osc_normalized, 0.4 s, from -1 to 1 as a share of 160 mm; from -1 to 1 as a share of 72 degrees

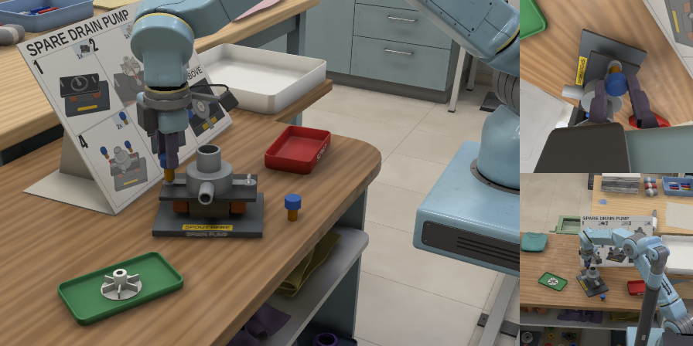R 506 436 110, 0 1 -100, 86 -51 -1, 24. Camera -48 1151 547, 43 -78 -46, -87 -49 1

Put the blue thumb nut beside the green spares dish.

[-0.004, -0.060, 0.007, -0.005, 0.006, 0.631, 1.00]
